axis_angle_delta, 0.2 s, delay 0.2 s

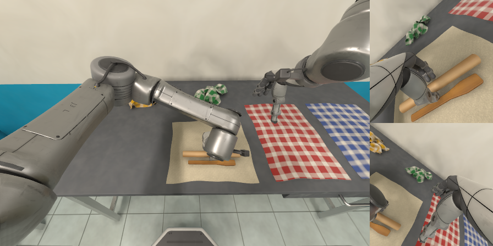R 483 -250 1081, 0 0 -100, 100 0 0, 104, tips 9 -10 133, 25 112 135, 7 113 135, -11 113 131. L 464 -114 827, -4 2 -100, -100 2 4, 36, tips 14 -24 134, 25 -77 135, 6 -77 135, -11 -77 131. Base. Head 0 48. Camera 134 -3 1386, 67 0 -75, 0 -100 0

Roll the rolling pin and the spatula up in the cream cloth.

right position: 0.0 0.0 0.0; rotation: -0.35 -0.94 -0.01 0.1
left position: 0.0 0.0 2.3; gripper: 3.6; thumb: 0.0 -0.1 0.0; index: 0.0 0.0 0.0; middle: 0.0 0.1 0.0; ring: 0.0 0.1 0.0
base: 0.0 0.0 0.0
head: -0.1 0.0
